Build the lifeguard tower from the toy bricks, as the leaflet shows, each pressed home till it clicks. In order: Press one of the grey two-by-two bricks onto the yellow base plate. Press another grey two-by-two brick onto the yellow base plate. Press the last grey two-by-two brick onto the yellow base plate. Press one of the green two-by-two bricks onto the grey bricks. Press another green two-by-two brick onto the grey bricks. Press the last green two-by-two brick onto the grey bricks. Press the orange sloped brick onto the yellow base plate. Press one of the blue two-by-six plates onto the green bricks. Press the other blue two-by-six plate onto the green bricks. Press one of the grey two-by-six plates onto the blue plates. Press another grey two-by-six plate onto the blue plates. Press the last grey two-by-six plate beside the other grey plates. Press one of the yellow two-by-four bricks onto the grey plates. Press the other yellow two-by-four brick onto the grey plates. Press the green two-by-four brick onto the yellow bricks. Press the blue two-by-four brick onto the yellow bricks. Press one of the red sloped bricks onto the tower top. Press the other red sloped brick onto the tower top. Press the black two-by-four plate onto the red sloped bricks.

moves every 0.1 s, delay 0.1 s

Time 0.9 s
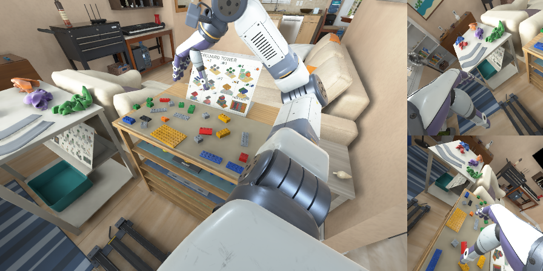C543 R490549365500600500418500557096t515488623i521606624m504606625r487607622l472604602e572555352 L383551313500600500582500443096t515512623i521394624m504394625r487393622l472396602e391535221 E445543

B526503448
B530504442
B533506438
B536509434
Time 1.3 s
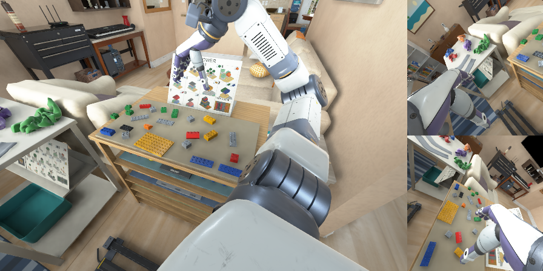C543 R490549365500600500418500557096t515488623i521606624m504606625r487607622l472604602e571555353 L383551313500600500582500443096t515512623i521394624m504394625r487393622l472396602e391535220 E445543

B539512429
B541515426
B543517422
B544521419
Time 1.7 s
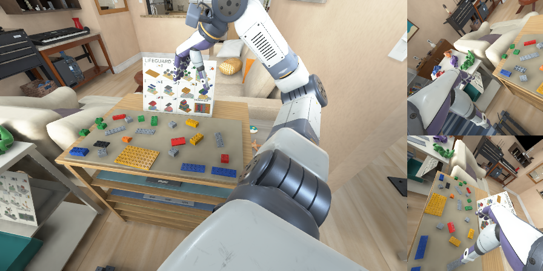C543 R490549365500600500418500557096t515488623i521606624m504606625r487607622l472604602e571555353 L383551313500600500582500443096t515512623i521394624m504394625r487393622l472396602e392535219 E445543

B544525417
B545528416
B543532416
B542536414
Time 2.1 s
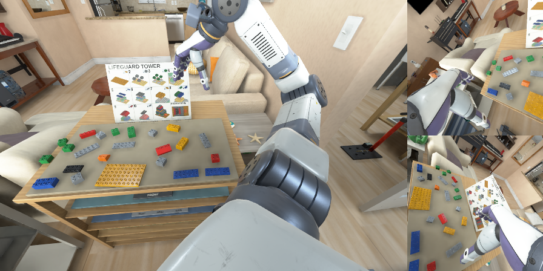C543 R490549365500600500418500557096t515488623i521606624m504606625r487607622l472604602e572555354 L383551313500600500582500443096t515512623i521394624m504394625r487393622l472396602e393535220 E445543

B540538413
B537539414
B533540416
B529541418
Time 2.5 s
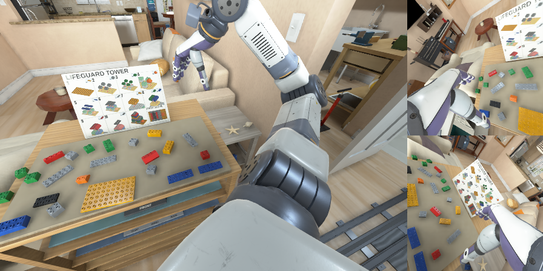C543 R490549365500600500418500557096t515488623i521606624m504606625r487607622l472604602e571555355 L383551313500600500582500443096t515512623i521394624m504394625r487393622l472396602e393535220 E445543

B525541420
B521540423
B518539426
B515537430
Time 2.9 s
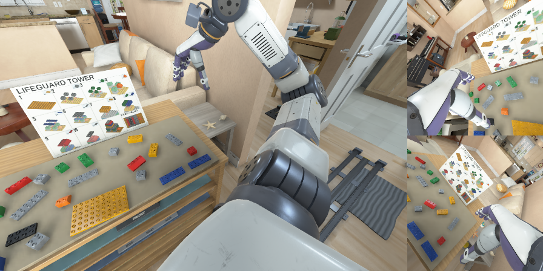C543 R490549365500600500418500557096t515488623i521606624m504606625r487607622l472604602e571555355 L383551313500600500582500443096t515512623i521394624m504394625r487393622l472396602e392535221 E445543

B512535435
B509532439
B506529443
B504525449
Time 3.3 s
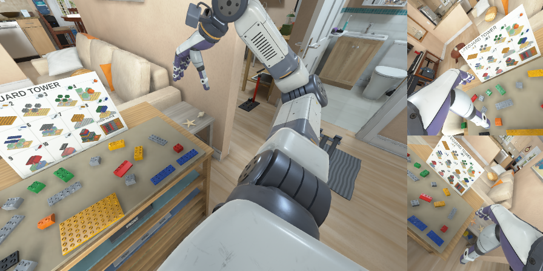C543 R490549365500600500418500557096t515488623i521606624m504606625r487607622l472604602e571555354 L383551313500600500582500443096t515512623i521394624m504394625r487393622l472396602e391535222 E445543

B503521455
B502518461
B501516467
B501513474
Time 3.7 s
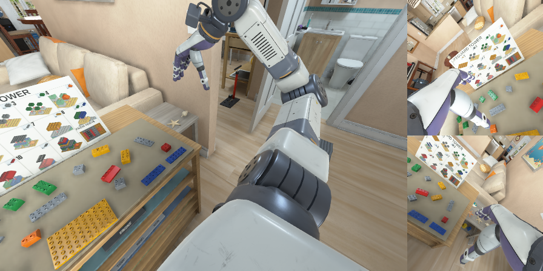C543 R490549365500600500418500557096t515488623i521606624m504606625r487607622l472604602e572555353 L383551313500600500582500443096t515512623i521394624m504394625r487393622l472396602e390535222 E445543

B500509481
B499505487
hold
hold
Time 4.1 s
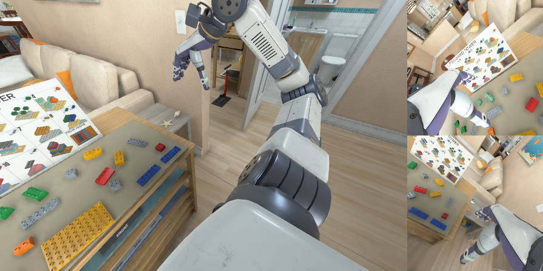C543 R490549365500600500418500557096t515488623i521606624m504606625r487607622l472604602e573555352 L383551313500600500582500443096t515512623i521394624m504394625r487393622l472396602e390535223 E445543

hold
hold
hold
hold
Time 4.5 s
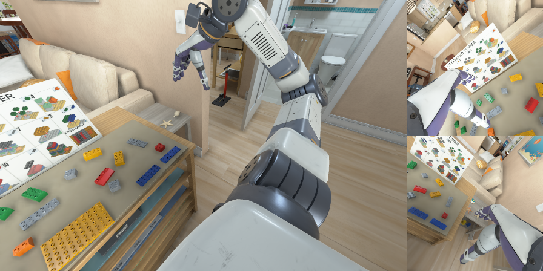C543 R490549365500600500418500557096t515488623i521606624m504606625r487607622l472604602e573555352 L383551313500600500582500443096t515512623i521394624m504394625r487393622l472396602e390535223 E445543

hold
hold
hold
E513501
E539502
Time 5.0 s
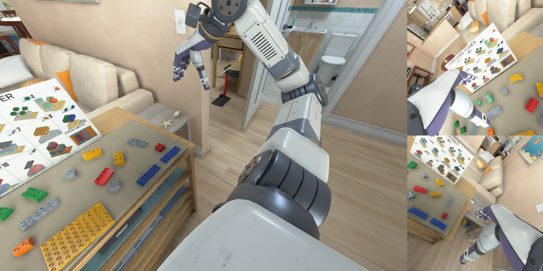C543 R490549365500600500418500557096t515488623i521606624m504606625r487607622l472604602e573555352 L383551313500600500582500443096t515512623i521394624m504394625r487393622l472396602e390535223 E445543

E573503
E605504
E628505
E638505
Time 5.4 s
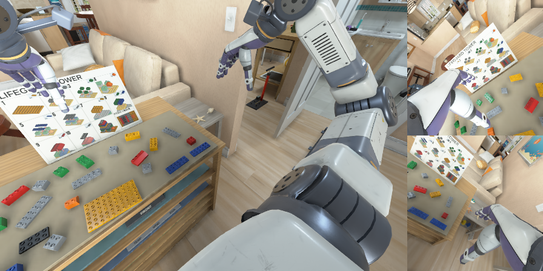C544 R532549362500600500439500579096t515488623i521606624m504606625r487607622l472604602e607554324 L414551345500600500561500421096t515512623i521394624m504394625r487393622l472396602e393535258 E463544

E633505
E612504
E580503
hold
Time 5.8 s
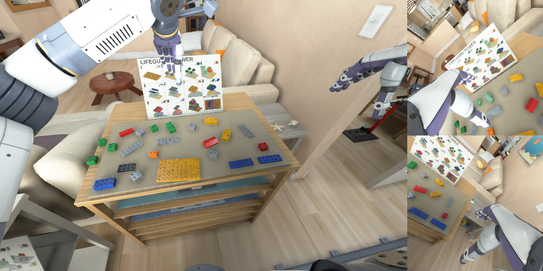C545 R595549327500600500489500599096t515488623i521606624m504606625r487607622l472604602e640554255 L486551374500600500511500401096t515512623i521394624m504394625r487393622l472396602e423535310 E494545

hold
hold
hold
hold
hold
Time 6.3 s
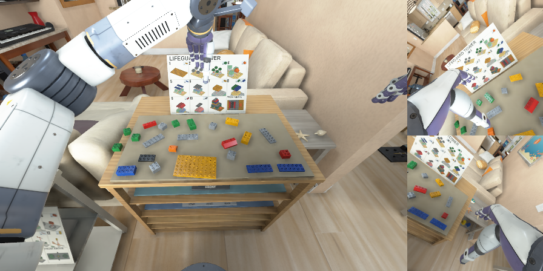C545 R605549316500600500500500600096t515488623i521606624m504606625r487607622l472604602e642554240 L502551374500600500500500400096t515512623i521394624m504394625r487393622l472396602e431534317 E500545

hold
Rm500499500
Ri498500500m500488501r500494501l500499500
Ri496500500m500457488r500467498l502482507
Ri495500500m502442464r502438474l505451500
Ri496500500m502454454r502443453l507437475
Rm502478464r503467451l505454453
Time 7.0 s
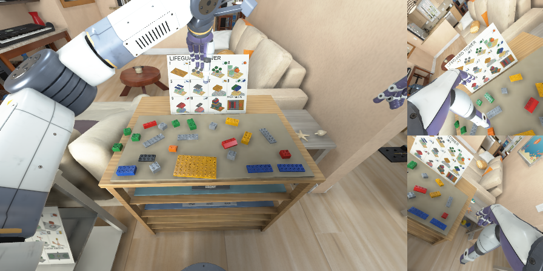C545 R605549316500600500500500600082t515488623i518606624m504565614r487572619l473585609e642554240 L502551374500600500500500400096t515512623i521394624m504394625r487393622l472396602e431534317 E500545

Rr502492471l503482460
Rm500498493l500499479
Rm500500495l501500496
Rr500501496l501501496
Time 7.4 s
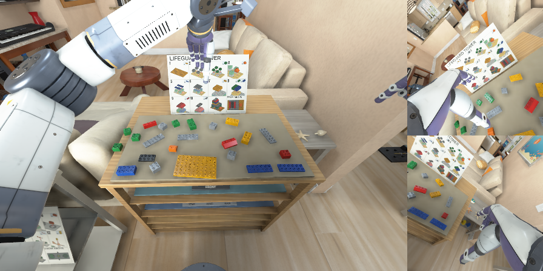C545 R605549316500600500500500600071t515488623i515605624m506543578r490539571l478538563e642554240 L502551374500600500500500400096t515512623i521394624m504394625r487393622l472396602e431534317 E500545

Rr500501496
Rl500500498e500504505 Le500500500
Re500507508
Re500510511
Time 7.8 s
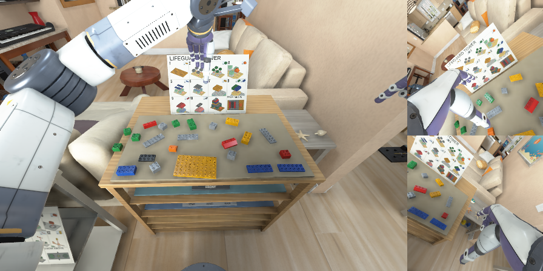C545 R605549316500600500500500600072t515488623i515605624m506544574r490540567l479539560e642554241 L502551374500600500500500400096t515512623i521394624m504394625r487393622l472396602e431534317 E500545

R500501500e498512515
Rl500501500e497516519
Re495519524
Re493521528
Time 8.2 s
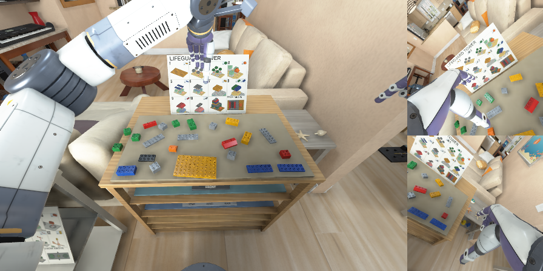C545 R605549316500600500500500600072t515488623i515605624m506544574r490540566l479539560e641560247 L502551374500600500500500400096t515512623i521394624m504394625r487393622l472396602e431534317 E500545

Re492519527
hold
hold
hold
